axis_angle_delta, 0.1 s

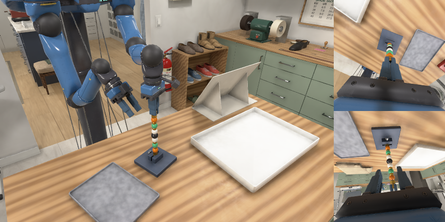R 553 -148 242, 67 15 -73, -22 98 0, 42. L 650 -127 271, 0 0 -100, 20 -98 0, 5. Base. Camera 1186 -654 730, -57 64 -52, 75 66 0

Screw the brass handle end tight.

right position: 0.1 0.0 0.0
left position: 0.0 0.0 -0.1; rotation: 0.00 0.00 -1.00 18.9; gripper: 0.0
base: 0.0 0.0 0.0
